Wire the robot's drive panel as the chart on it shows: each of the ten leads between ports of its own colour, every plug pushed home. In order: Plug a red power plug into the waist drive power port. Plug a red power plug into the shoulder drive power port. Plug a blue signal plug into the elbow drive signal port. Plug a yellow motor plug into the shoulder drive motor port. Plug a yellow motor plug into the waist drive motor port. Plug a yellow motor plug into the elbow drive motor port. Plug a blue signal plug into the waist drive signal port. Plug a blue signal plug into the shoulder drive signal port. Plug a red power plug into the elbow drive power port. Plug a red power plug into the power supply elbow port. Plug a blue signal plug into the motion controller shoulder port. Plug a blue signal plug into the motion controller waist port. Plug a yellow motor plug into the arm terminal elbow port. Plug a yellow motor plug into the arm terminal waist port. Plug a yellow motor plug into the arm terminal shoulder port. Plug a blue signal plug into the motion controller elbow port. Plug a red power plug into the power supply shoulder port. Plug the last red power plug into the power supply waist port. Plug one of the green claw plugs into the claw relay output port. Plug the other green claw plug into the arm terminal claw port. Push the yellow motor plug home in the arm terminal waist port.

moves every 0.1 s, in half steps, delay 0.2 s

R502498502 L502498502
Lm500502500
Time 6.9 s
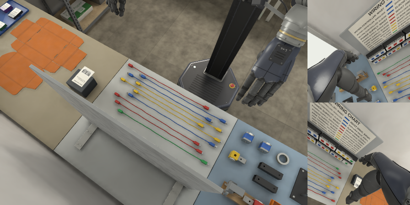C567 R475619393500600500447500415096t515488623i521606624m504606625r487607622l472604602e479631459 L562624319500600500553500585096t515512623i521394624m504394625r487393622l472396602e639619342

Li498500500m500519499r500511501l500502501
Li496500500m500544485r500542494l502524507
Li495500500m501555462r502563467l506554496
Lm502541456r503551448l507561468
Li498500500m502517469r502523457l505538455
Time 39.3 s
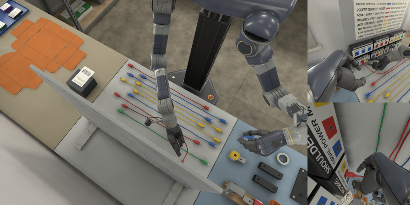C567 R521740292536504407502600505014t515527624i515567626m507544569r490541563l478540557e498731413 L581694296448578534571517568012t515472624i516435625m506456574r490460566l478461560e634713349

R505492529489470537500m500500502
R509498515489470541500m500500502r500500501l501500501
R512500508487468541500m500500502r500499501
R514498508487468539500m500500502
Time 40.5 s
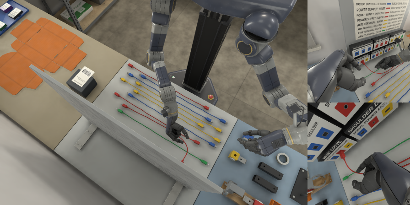C567 R529739304575536444436563456012t515528624i515567626m507543574r490540566l478539560e493732416 L581694296448578534571517568012t515472624i516435625m506456574r490460566l478461560e634713349

R516494507487468539500e484492489
R516494509487468539500
R516492509489470539500
R518492509489470539500
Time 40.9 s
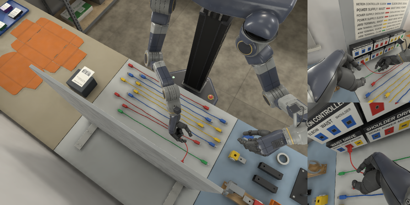C567 R533738306573555458434538435012t515528624i515567626m507543574r490540566l478539560e490731414 L581694296448578534571517568012t515472624i516435625m506456574r490460566l478461560e634713349

R520492509489470539500
R518496509489470537500
R518510507490472534500
R517526505491476528500
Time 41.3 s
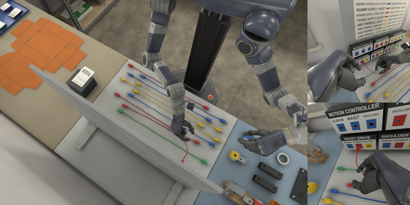C567 R537738308562572469444513418012t515528624i515567626m507543574r490540566l478539560e489730412 L581694296448578534571517568012t515472624i516435625m506456574r490460566l478461560e634713349

R515540503493484520500
R511546502496492511500
R507530503
hold
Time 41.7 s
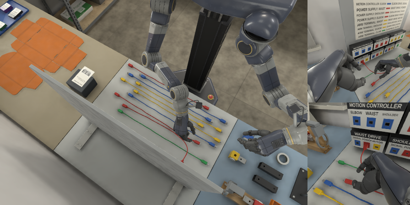C567 R540747308553580473454500411012t515528624i515567626m507543574r490540566l479539560e489730413 L581694296448578534571517568012t515472624i516435625m506456574r490460566l478461560e634713349

hold
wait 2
R508516499
R515532493
R517536493
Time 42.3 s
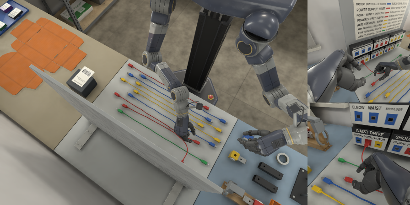C567 R540748308553580472454500411012t515528624i515567626m507543574r490540566l479539560e489730413 L581694296448579534571517568012t515472624i516435625m506456574r490460566l478461560e634713349

R513532494
R511528496
R508522499
R506514499
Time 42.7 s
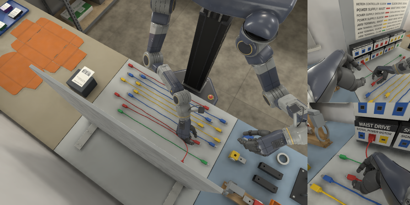C567 R544756306553580473454500411012t515528624i515567626m507543574r490540566l479539560e491730412 L581694296448578534571517568012t515472624i516435625m506456574r490460566l478461560e634713349

R506510499
hold
hold
Rt500503500i500494499
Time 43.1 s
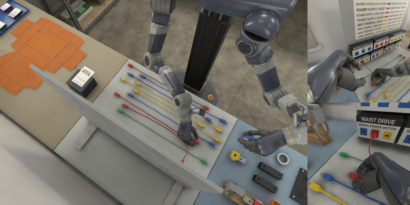C567 R545760305553580472454500411012t515528624i515566626m507543574r490540566l479539560e492730412 L581694296448579534571517568012t515472624i516435625m506456574r490460566l478461560e634713349

Rt500504500
Rt500504500i501494500
Rt500504500i500496500
Rt500503500i500496500
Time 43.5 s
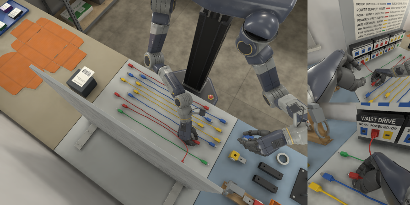C567 R545760305553580472454500411006t515531624i515561625m507543574r490540566l479539560e492730412 L581694296448578534571517568012t515472624i516435625m506456574r490460566l478461560e634713349

Rt500504500i501495500
Rt500503499i501495499
Rt501511497i502488496m500500498r500501498l501501498
Rt502518494i503482493m500500497r500500497
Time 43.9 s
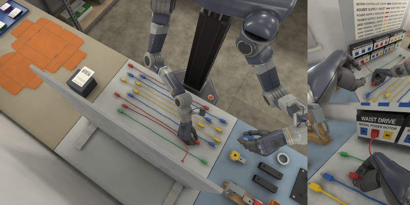C567 R545760305553580472454500411003t515533625i516558626m507543574r490540566l479539560e492730412 L581694296448578534571517568012t515472624i516435625m506456574r490460566l478461560e634713349

Rt502519494i503482493m500500497r500500497l501500497
Rm500500497r500500497l501500497
R498494502m500500497r500500497
R498486502m500500497r500500497l500500498
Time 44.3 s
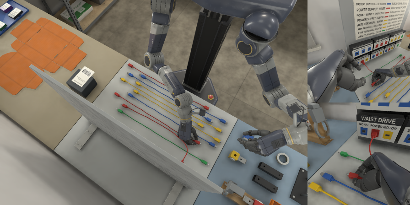C567 R545760305553580472454500411002t515534624i516557626m507543571r490540563l479539556e492730412 L581694296448578534571517568012t515472624i516435625m506456574r490460566l478461560e634713349

R500472502m500500497r500500497l500500498e492494489
R500464502
R498474502m500500497r500501497l500501498
hold
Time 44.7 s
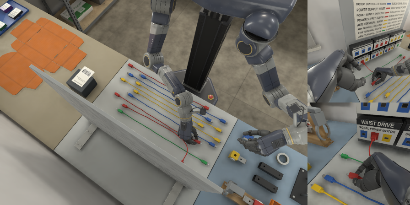C567 R545755305553580472454500411002t515534624i516557626m507544567r490540559l479539554e491730411 L581694296448578534571517568012t515472624i516435625m506456574r490460566l478461560e634713349

Rm500500497l500501498
R500498502
R498492502500500498500m500501498r500501499l500501499
R491468504502508489500
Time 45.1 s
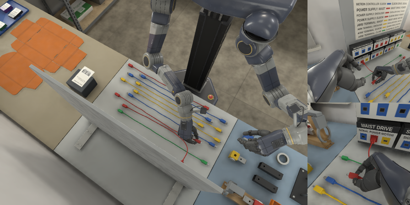C567 R545754305553580472454500411002t515534624i516557626m507544564r490541557l479541552e491729410 L581694296448578534571517568012t515472624i516435625m506456574r490460566l478461560e634713349

R481446506506518479500
R469448510510524468500r499501499
R459462512511528461500
R456472512511532459500
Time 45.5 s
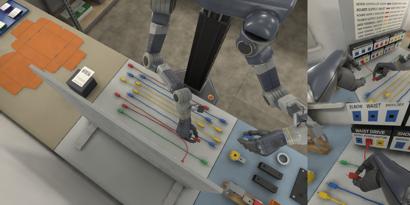C567 R540743306564570468443515419002t515534624i516557626m507545563r490542556l478541551e490730411 L581694296448578534571517568012t515472624i516435625m506456574r490460566l478461560e634713349

R457474512510532457500
R457476512510532457500
R457476512511532459500
R458478514511530459500
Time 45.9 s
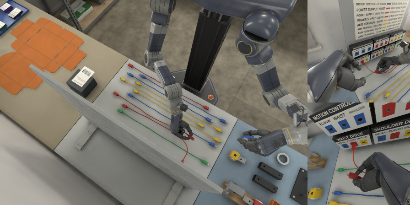C567 R532738308573553457434538435002t515534624i516557626m507545563r490542556l478541551e491732417 L581694296448578534571517568012t515472624i516435625m506456574r490460566l478461560e634713349

R457480512511530459500
R458486514511532459500
R460492514511532459500
R462506513511532459500
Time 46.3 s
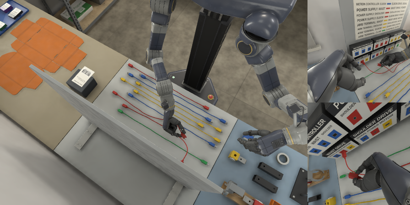C567 R523733310575534443437564455002t515534624i516557626m507545563r490542556l478541551e493734421 L581694296448578534571517568012t515472624i516435625m506456574r490460566l478461560e634713349

R461514511511532459500
R462518513511530459500
R462520513510530457500
R462520513510532457500
